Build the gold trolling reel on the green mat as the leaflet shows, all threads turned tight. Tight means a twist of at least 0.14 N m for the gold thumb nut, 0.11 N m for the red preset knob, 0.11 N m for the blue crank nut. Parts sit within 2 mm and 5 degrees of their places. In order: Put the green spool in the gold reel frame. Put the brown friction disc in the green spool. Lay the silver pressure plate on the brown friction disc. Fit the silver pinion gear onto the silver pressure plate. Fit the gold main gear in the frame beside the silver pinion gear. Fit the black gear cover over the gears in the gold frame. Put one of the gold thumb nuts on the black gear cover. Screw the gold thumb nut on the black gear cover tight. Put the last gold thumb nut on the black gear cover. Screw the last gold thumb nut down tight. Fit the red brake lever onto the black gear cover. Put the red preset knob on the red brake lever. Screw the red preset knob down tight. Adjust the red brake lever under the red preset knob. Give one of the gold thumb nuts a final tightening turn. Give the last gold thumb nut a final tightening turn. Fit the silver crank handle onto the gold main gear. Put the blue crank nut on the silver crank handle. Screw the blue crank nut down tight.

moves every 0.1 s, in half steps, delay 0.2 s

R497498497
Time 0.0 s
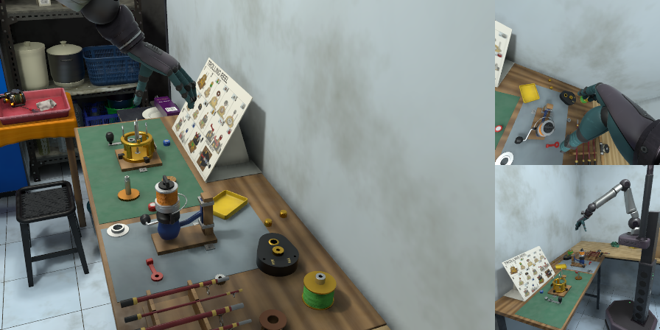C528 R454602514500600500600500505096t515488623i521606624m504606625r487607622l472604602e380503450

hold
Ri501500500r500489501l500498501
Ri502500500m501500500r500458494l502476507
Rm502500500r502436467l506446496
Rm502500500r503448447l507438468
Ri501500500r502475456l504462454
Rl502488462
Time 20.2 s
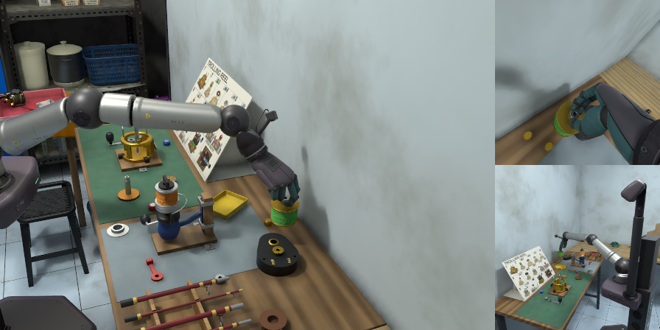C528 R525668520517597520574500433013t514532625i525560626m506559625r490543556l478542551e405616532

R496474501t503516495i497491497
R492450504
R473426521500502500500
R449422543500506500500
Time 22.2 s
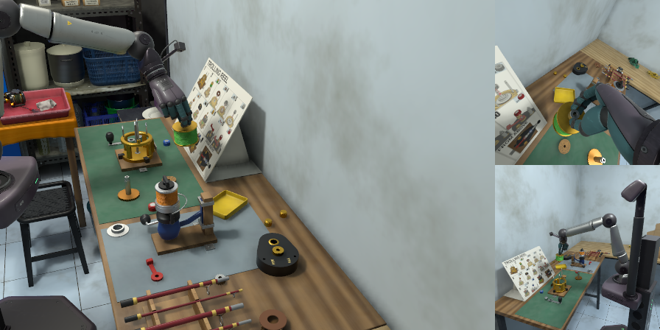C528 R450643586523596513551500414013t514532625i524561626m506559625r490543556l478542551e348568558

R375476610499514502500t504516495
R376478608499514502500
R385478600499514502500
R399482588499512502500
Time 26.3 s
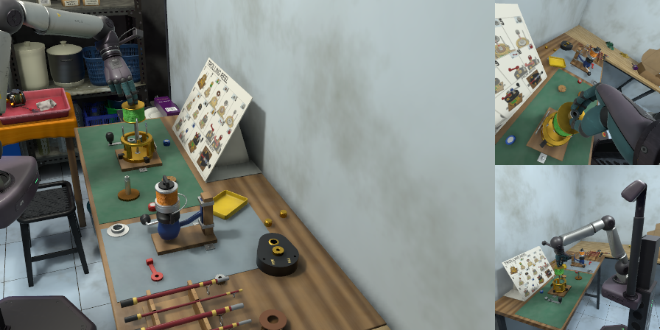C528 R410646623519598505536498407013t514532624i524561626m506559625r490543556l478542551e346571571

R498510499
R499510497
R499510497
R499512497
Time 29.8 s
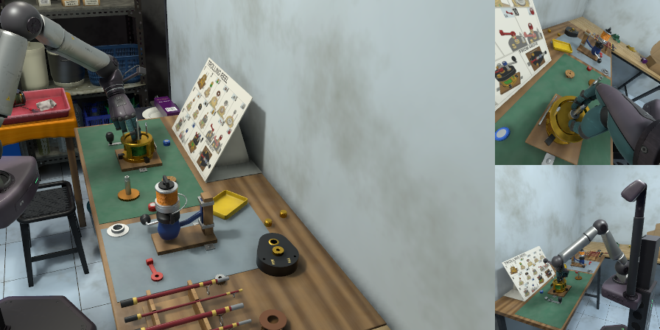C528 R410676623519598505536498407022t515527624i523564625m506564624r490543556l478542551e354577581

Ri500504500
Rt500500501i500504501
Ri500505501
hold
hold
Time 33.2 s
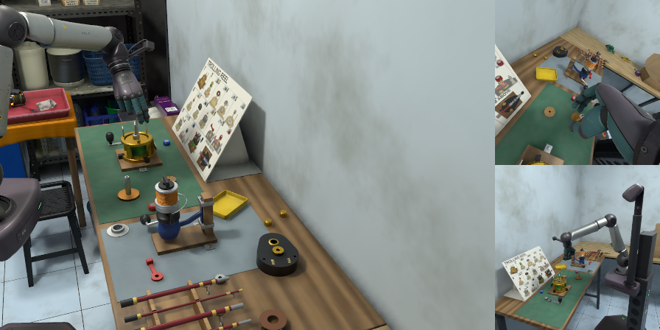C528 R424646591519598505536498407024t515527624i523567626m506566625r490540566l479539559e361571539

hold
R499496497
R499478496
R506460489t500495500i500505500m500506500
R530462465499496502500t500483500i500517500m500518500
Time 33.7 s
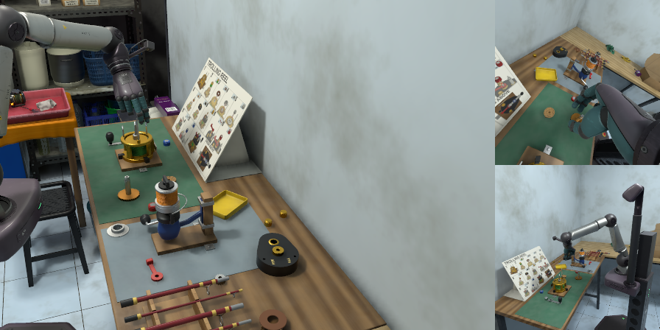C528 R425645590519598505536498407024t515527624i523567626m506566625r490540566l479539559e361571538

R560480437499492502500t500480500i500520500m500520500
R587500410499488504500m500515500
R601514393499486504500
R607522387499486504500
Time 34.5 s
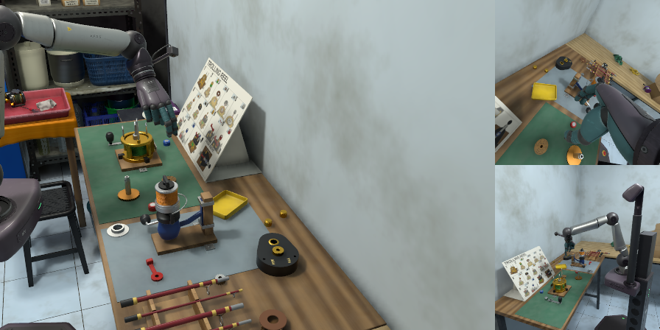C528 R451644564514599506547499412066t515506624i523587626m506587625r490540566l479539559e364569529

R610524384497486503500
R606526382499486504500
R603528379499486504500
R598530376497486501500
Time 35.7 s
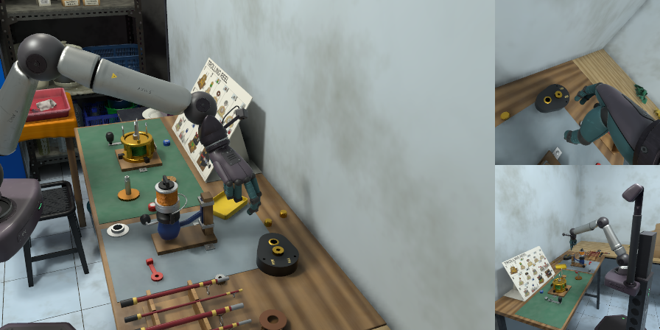C528 R501662497504600504569500428066t515506624i523587626m506587625r490540566l479539559e394583510

R542550354497486503500
R540550353497486503500
R539550357497486501500
R535546368497488501500e536576411
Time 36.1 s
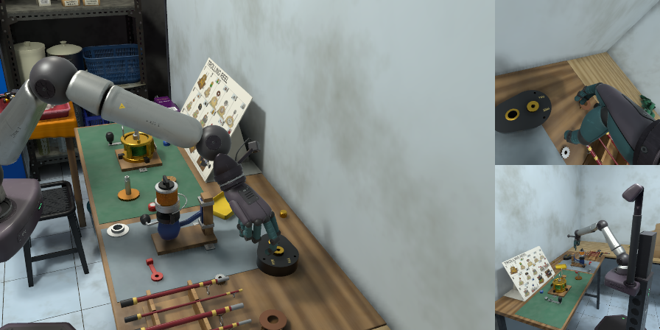C528 R509671471502600502575500434066t515506624i523587626m506587625r490540566l479539559e403592496

R529542388497490501500
R518538422497492501500
R511536453
R504524480
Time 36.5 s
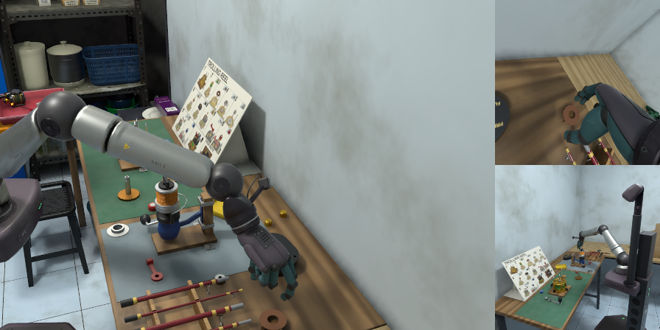C528 R515680448500600501580501440066t515506624i523587626m506587625r490540566l479539559e409605482

hold
hold
hold
hold
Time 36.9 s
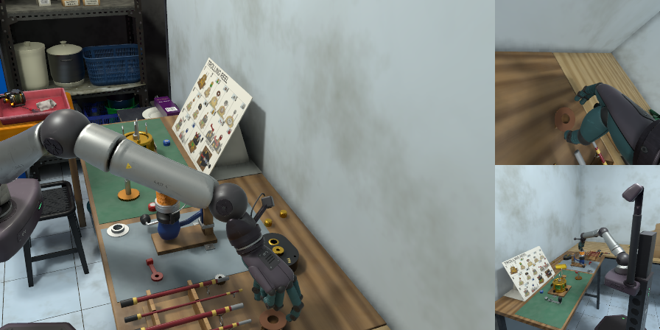C528 R516684444500600501581501441066t515506624i523587626m506587625r490540566l479539559e410608481

hold
hold
R499498504
hold
R497498503
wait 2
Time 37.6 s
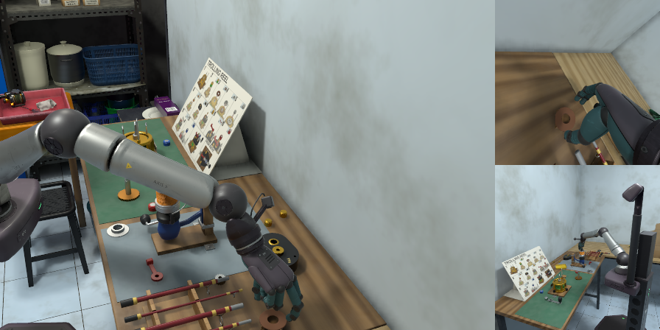C528 R516684445500600500581501441066t515506624i523587626m506587625r490540566l479539559e410608481

hold
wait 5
R497514501
R497532501499500497500
R497546503
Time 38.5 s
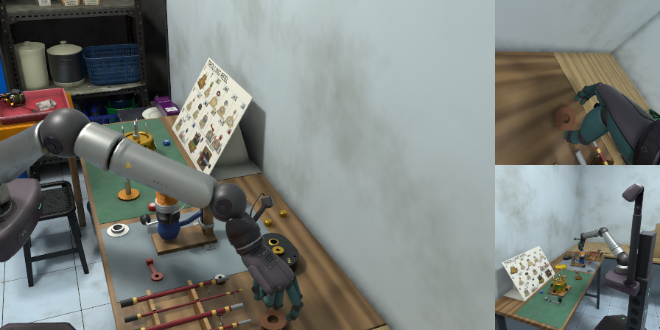C528 R516684445500600500581500441066t515506624i523587626m506587625r490540566l479539559e410608481

R497544503t500506500i500497500m500495500
R497534501
R497524501m500495500
R497514501t500504500i500497500m500495500
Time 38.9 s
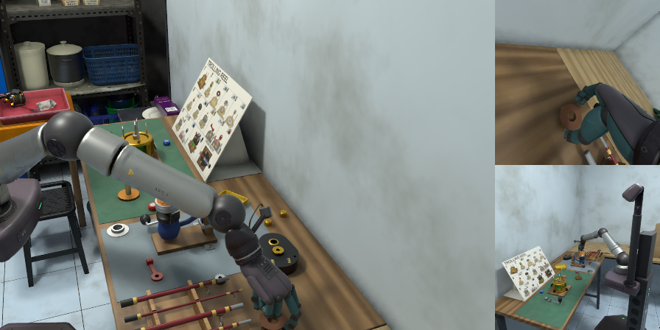C528 R516692445501600500581499441059t515510624i523585626m506584625r490540566l479539559e411610481

R497506501t500504500m500495500
Rt500499500i500496500m501500500
Ri500496500m500501500
Ri500496500
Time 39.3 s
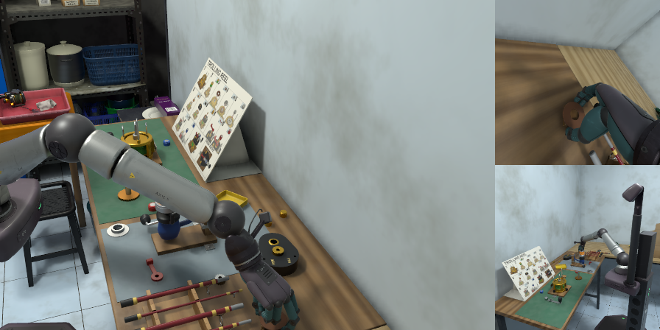C528 R516694445501600500581499441055t515512625i523582626m506581626r490540566l479539559e412610481

Rt500502500i500500499m500499500
Rt501507499i500499499m500496499r500500499l500500499
Rt501511499i500498499m500495499r500500497l500500497
Rt501509499i500496500l501500497
Rt500509500i500494500m500494499r500500497
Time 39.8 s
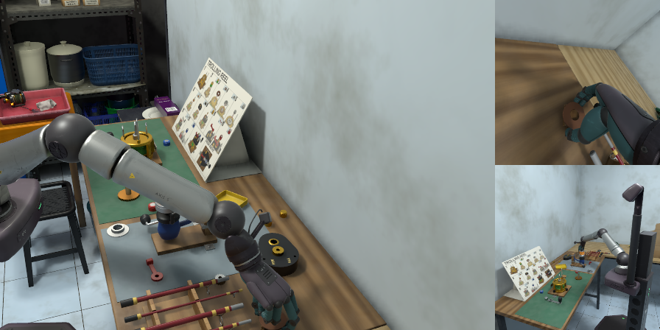C528 R516694445501600500581500441053t515512624i524581625m506581625r490540565l479539559e412611481

Rr500500497l501501498
R498494499l501500498
R497474501r500500497l500500498
R496452507500498500500i499496500m500496499r500501497l500500498
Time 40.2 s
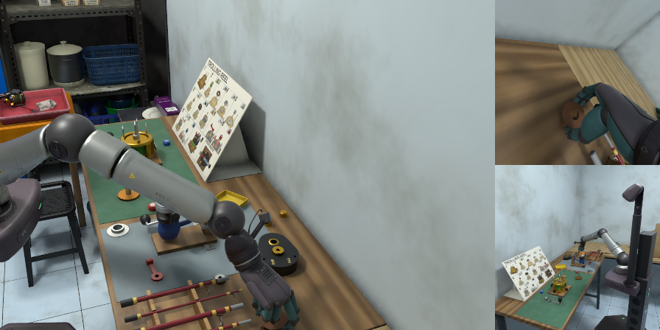C528 R516694445501600500581499441052t515513625i524580625m506580625r490540561l479540556e412610481

R489426530500490500500
R480416559500480500500r500501497l500501498
R469422599500470500500
R459438630499462502500
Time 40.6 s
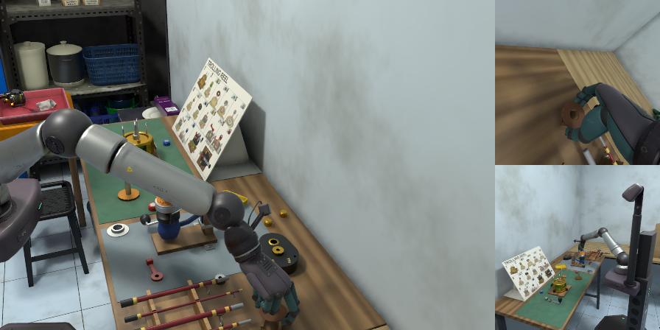C528 R515686448501600500582500443052t515513625i524580626m506580625r490541559l479540553e408603483

R453450651499458502500r500501499l500501499e443426528
R451454655500458500500e444434526
R451454655500458500500e447444523
R451456655500458500500r500501499
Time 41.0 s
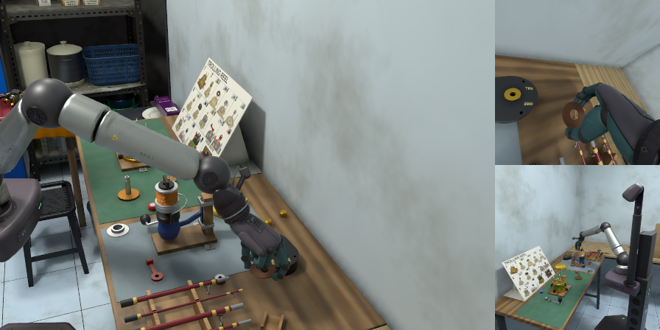C528 R508675470500600499593500464052t515513625i524580626m506580625r490542557l478541552e397589488

R451456655501458503500
R450456654502458501500
R448456651502458501500
R444458650500458500500
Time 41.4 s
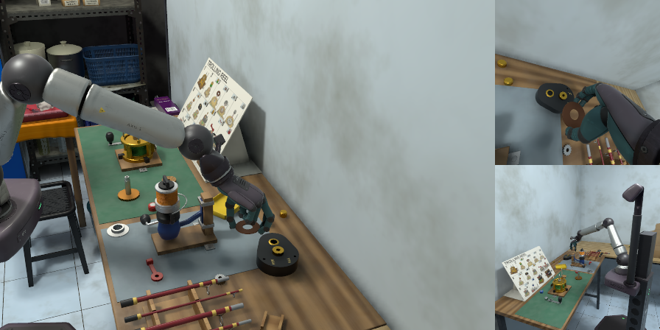C528 R500667498500600499599500489052t515513625i524580626m506580625r490542556l478541551e389581493

R439460648500458500500
R431462646500458500500
R423462644501458503500
R416464641501456503500e468482507
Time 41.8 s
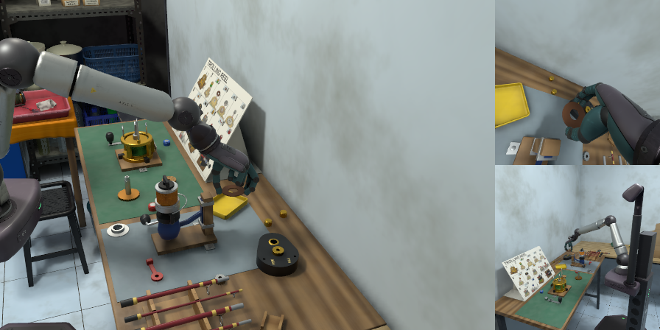C528 R490660525501600499599499515052t515513625i524580626m506580625r490543556l478541551e382576497

R411466636501456503500e469484505
R404470631500458500500e468484507
R399470628500458500500e467484511
R393474626502458501500
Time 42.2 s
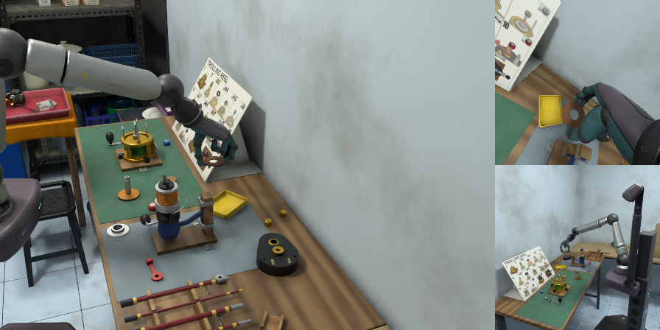C528 R475653550500600499591500541052t515513625i524580626m506580625r490543556l478541551e376572499

R391474621502458501500
R389476620502458501500
R387476620500458500500
R387476620499458502500
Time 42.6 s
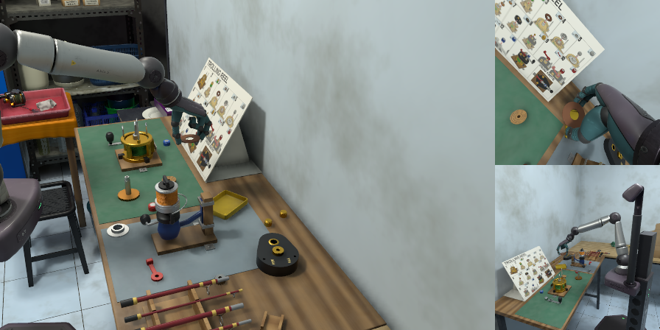C528 R456649573501600499578500563052t515513625i524580626m506580625r490543556l478541551e370570501

R387474620499458502500
R387474620502458501500
R387474620502458501500
R388480618502458501500
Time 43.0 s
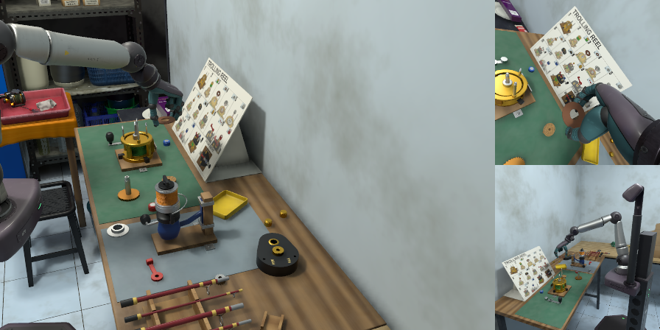C528 R436645595500600499559501581052t515513625i524580626m506580625r490543556l478541551e369569505

R393502613500458500500e547518536
R401532603500460500500
R429570574502468501500
R458592541502478501500
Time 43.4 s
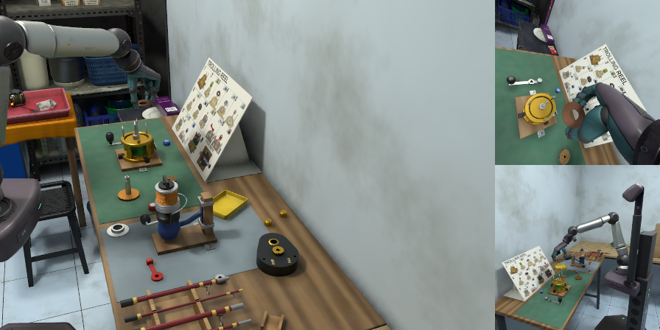C528 R417643616501600499536501593052t515513625i524580626m506580625r490543556l478541551e376572512

R483590514502488501500
R493570502
R497540497
hold
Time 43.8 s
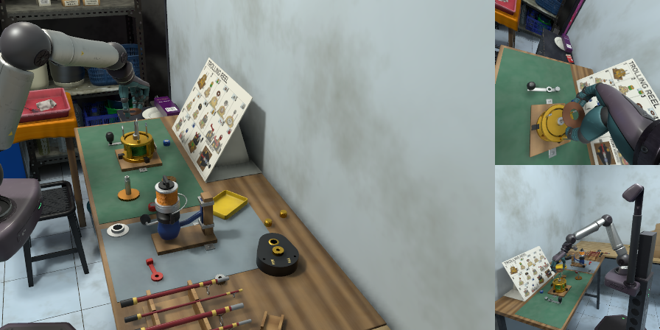C528 R410658624500600499523501597052t515513625i524580626m506580625r490543556l478541551e384576517

hold
hold
hold
hold
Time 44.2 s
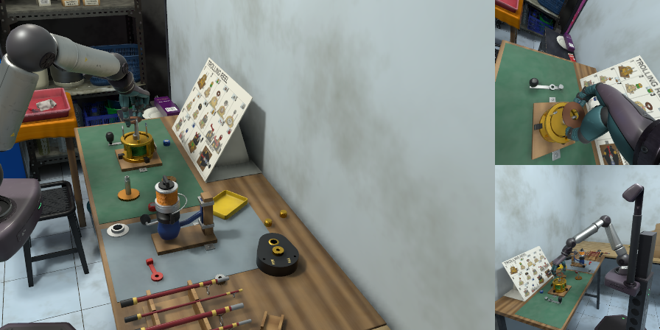C528 R410662624500600500523500597052t515513625i524580626m506580625r490543556l478541551e384576518

hold
R499496496
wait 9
R503498499501500503500
R505498497501500504500
R508496496502500507500
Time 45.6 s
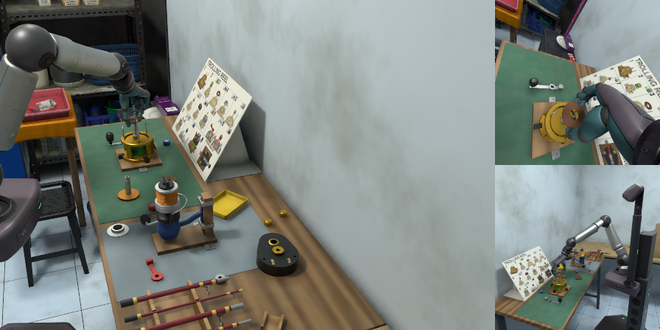C528 R410661624500600500523500597052t515513625i524580626m506580625r490543556l478541551e384576517

R508496494502500507500
hold
hold
R499502497
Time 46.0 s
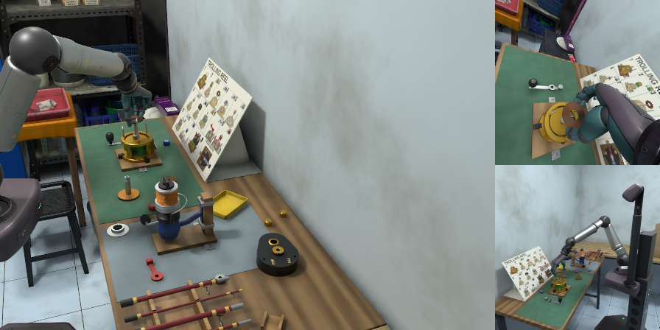C528 R411661623496600501523500597052t515513625i524580626m506580625r490543556l478541551e387578516

R499508497
R499512497
R498512499
R498512499
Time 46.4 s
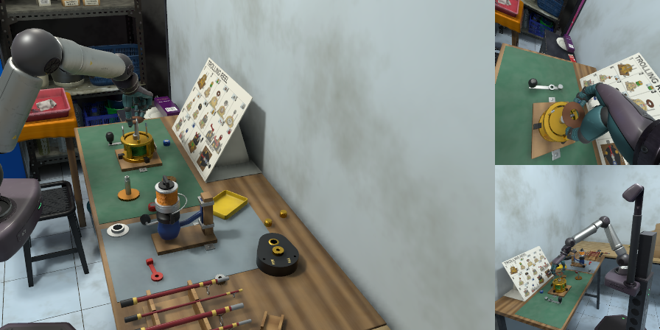C528 R411662623496600501523500597052t515513625i524580626m506580625r490543556l478541551e388578516

R498512499
R499512497
R499512497
R499512497
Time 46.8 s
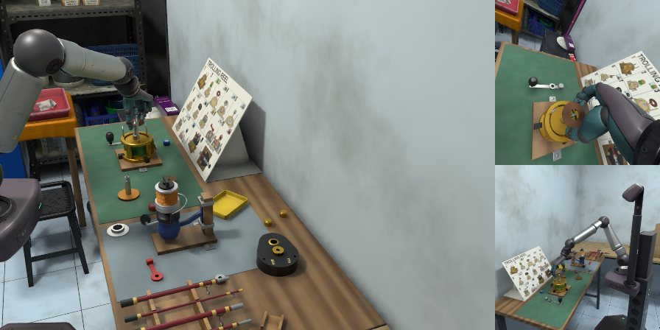C528 R411665624496600501523500597052t515513625i524580626m506580625r490543556l478541551e388579517

R499512497
R497512497
R497512497
R499512497
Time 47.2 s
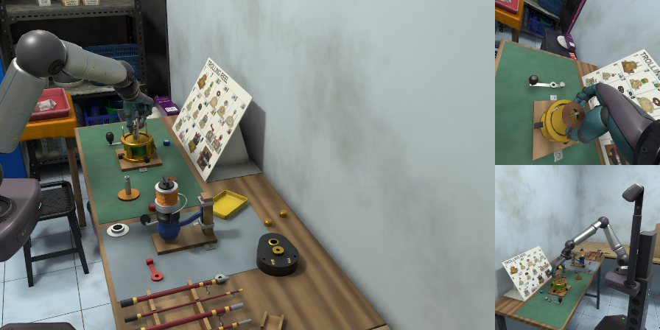C528 R412667623496600501523500597052t515513625i524580626m506580625r490543556l478541551e389579517

R498512499
R498512499
R496512499
R499512497
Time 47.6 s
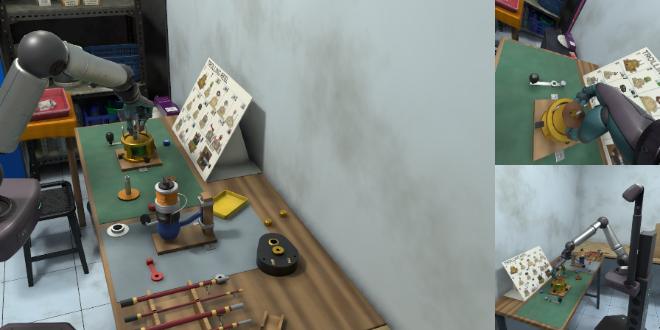C528 R411670623496600501523500597052t515513625i524580626m506580625r490543556l478541551e390580518

R499512497
R499512497
R499512497
R499512497
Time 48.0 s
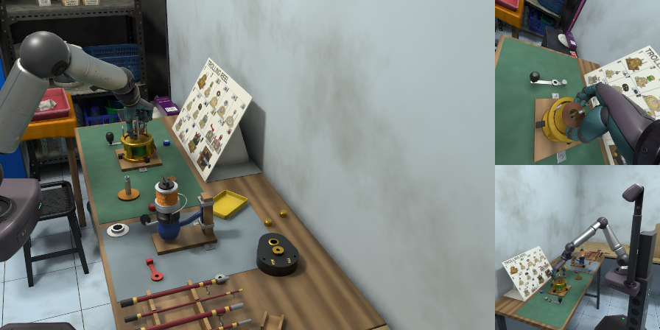C528 R411672623496600501523500597052t515513625i524580626m506580625r490543556l478541551e390580519

R499512497
R498510499
hold
hold
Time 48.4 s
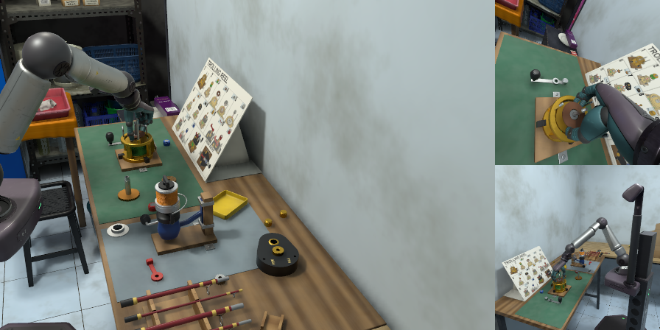C528 R411675623496600501523500597052t515513625i524580626m506580625r490543556l478541551e391581520

R499498497
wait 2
Rt500505500i500498500m500498500
Rt500499500i500499500m500499500
Rt500498500i500502500m500502500
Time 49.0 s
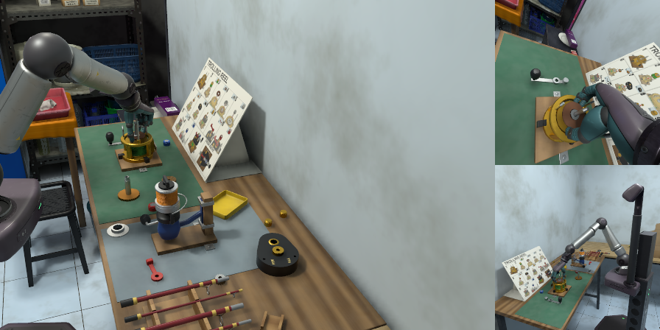C528 R411675623496600501523500597052t515513625i524580626m506580625r490543556l478541551e391581520

Rt500498500i500502500
hold
Rm500501500
Rt500498500
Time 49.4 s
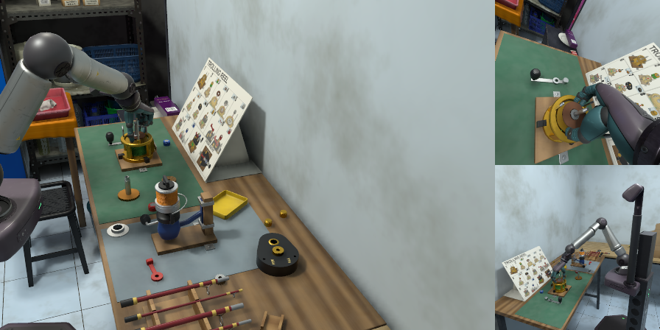C528 R411675623496600501523500597055t515512625i524582626m506582625r490543556l478541551e391581520

Ri500501500
Rt500497500
hold
Rt500496500
hold
Rt500493500i500505500m500503500
R499498497t500492500m500504500
Rt500491500i500506500
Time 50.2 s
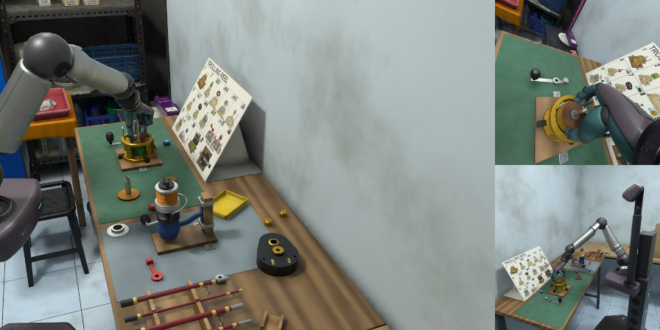C528 R412675624496600501523500597055t515512625i524582626m506582625r490543556l478541551e391581520

Rm500503500
R497500497t499491499i500501500
Rt500500499i500498500r500498510l501498508
Rt500504500i500499500m500499500
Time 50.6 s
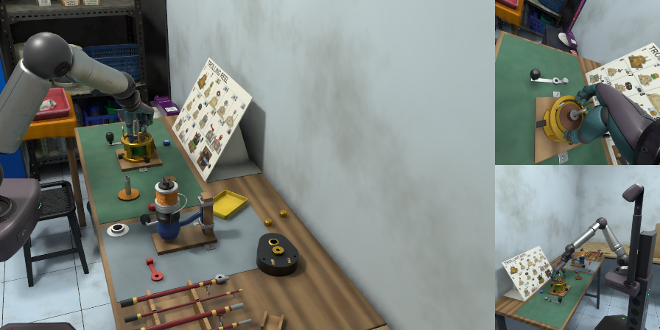C528 R412675623496600501523500597067t515504625i524588626m506585625r490543556l478541551e391581520

R498498499499500502500t501510500i500497500m500496500r500499505l501499504
Rt500510500i500496500r500500497l500500498
Rt500509500r500500497
Rt500497500i500500499m500504501r500500502l500500502
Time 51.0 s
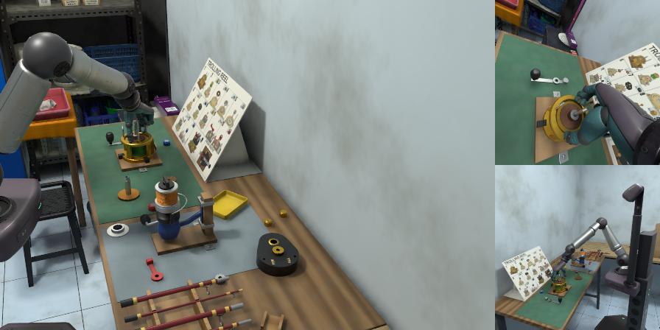C528 R411675623496600501523500597060t515509624i524586626m506583625r490541564l479540558e391581520

R499486497t500495500i500502500r500500502
R499464497i500502500r500500502
R499432497m500501500r500500502l500500502
R499400497
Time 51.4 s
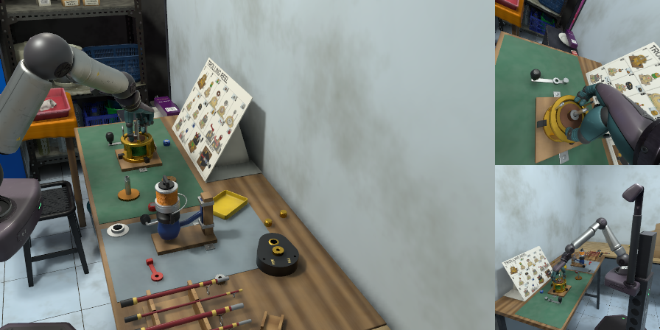C528 R411674623495600501523500597060t515510624i524585625m506585626r490540564l479539558e391580519

R498378485500496500500t500506500i500488500m500488500
R501366465501488498500t500502500i500496500m500495500e473482439
R502396425501478498500t500507500m500498499l500500499
R507452385499472497500t500504500i500496500m500496500l501500500
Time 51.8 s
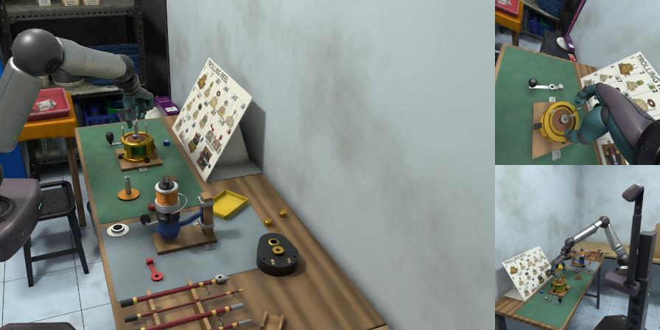C528 R412656622496600501522500598054t515511624i524580626m506580626r490540565l479539560e385576512

R508508356498468499500t500504500i500495500m500495500
R509544346498464499500t500504500i500495500
R507558343500464500500t500504500i500497500e522554364
R507562343500464500500t500504500i500497500m500498500l500500499
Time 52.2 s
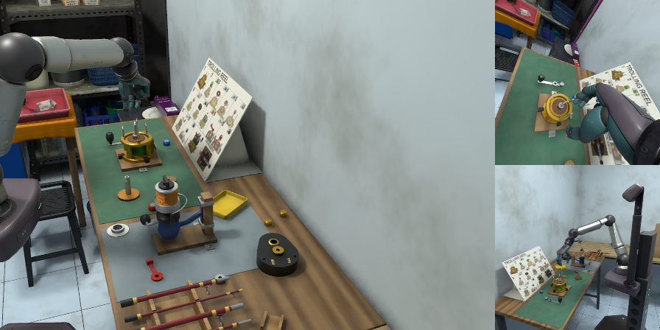C528 R413649603497600500506500600045t515516624i524576626m506575626r490540566l479539560e384578492

R505564342500464500500t500502500i500499500m500499500l499500500
R505564342500464500500t500503499i500498499m500498499
R505564344500464500500t499500500i500501500m500501500
R507564345501464498500m500501500
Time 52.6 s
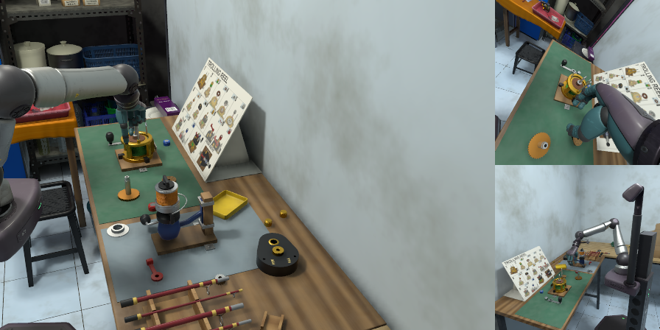C528 R415659575498600500484500599039t515520624i524573626m506573625r490540566l479539559e386590468

R507564345499464497500l501500500
R507564345499464497500
R506562353498466499500
R506556368500468500500
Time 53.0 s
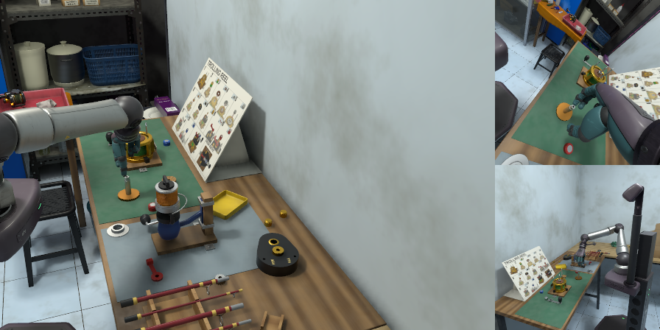C528 R416670548499600500463500593039t515520624i524574626m506574625r490540566l479539560e381604450

R503552396500474500500
R501548431500482500500
R499540464497490501500
hold
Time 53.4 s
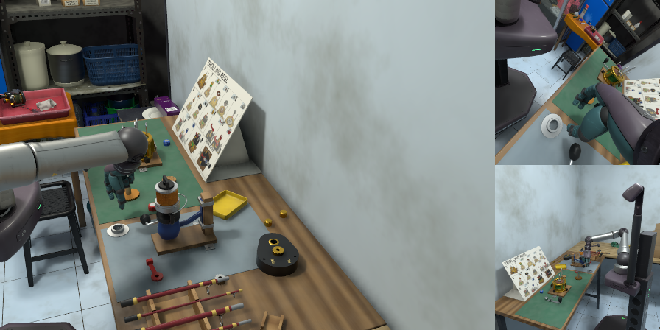C528 R418680526500600501447499585039t515520624i524574626m506574625r490540566l479539560e376613441

R497508497498498499500
hold
R498500499
hold
